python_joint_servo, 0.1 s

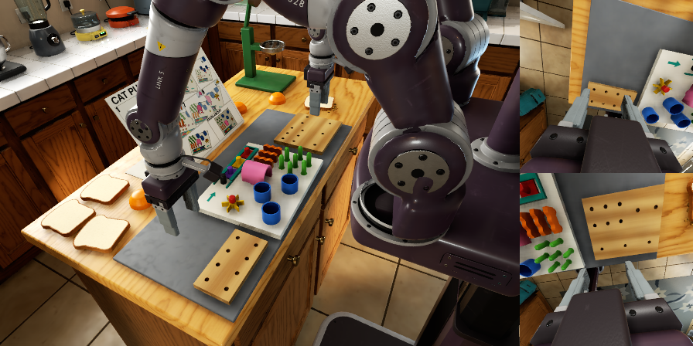R joints 20 27 18 119 0 16 -22, 359 -295 159, 0 0 -100, 4 -100 0, 67. L joints 9 24 32 94 1 29 -8, 437 250 163, 1 0 -100, 4 -100 0, 59. Torso joints 920. Base. Camera 56 564 640, 41 -66 -63, -87 -48 -6
right.servo_j([0.345, 0.469, 0.310, 2.079, 0.000, 0.287, -0.383])
right.gripper.move(0.067)
left.servo_j([0.165, 0.421, 0.564, 1.649, 0.012, 0.498, -0.133])
left.gripper.move(0.059)
torso.move(0.920)
base.move(0.000, 0.000, 0.000)

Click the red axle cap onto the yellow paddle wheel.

right.servo_j([0.345, 0.469, 0.311, 2.079, -0.001, 0.286, -0.382])
left.servo_j([0.169, 0.421, 0.562, 1.647, 0.000, 0.502, -0.126])
